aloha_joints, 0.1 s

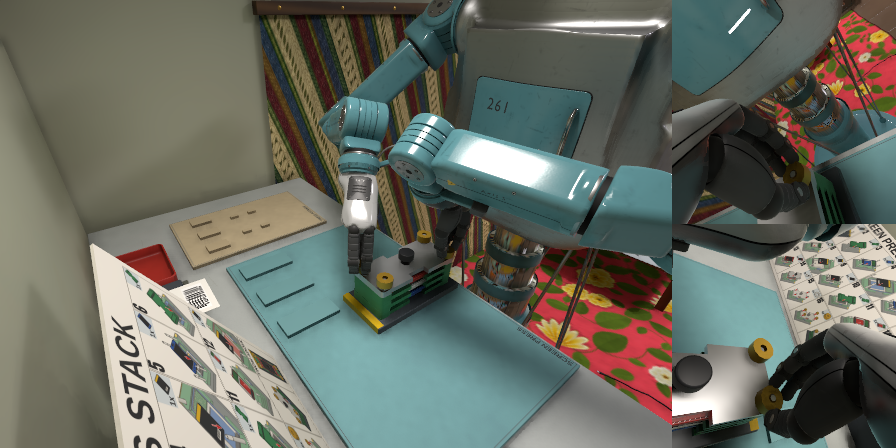R joints 48 25 -56 111 38 -74 18, 457 -27 99, 1 1 -100, 69 72 1, 17, tips 11 31 124, 23 65 125, 6 62 124. L joints 69 17 -80 96 101 -93 -87, 314 27 99, 0 0 -100, 97 25 0, 18, tips 17 -31 124, 23 -65 125, 6 -62 124. Torso joints 322. Base. Camera 752 323 443, -49 -70 -52, -82 57 0
[1.201, 0.300, -1.396, 1.684, 1.758, -1.620, -1.522, 0.19, 0.017, -0.031, 0.124, 0.023, -0.065, 0.125, 0.006, -0.062, 0.124, 0.831, 0.438, -0.983, 1.929, 0.664, -1.286, 0.323, 0.18, 0.011, 0.031, 0.124, 0.023, 0.065, 0.125, 0.006, 0.062, 0.124, 0.322, 0.000, 0.000, 0.000]

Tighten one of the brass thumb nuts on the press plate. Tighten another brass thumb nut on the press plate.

[1.200, 0.303, -1.396, 1.690, 1.757, -1.621, -1.522, 0.03, 0.012, -0.042, 0.121, 0.022, -0.058, 0.123, 0.006, -0.060, 0.123, 0.834, 0.431, -0.988, 1.929, 0.666, -1.295, 0.326, 0.02, 0.021, 0.040, 0.121, 0.022, 0.060, 0.123, 0.006, 0.061, 0.123, 0.322, 0.000, 0.000, 0.000]
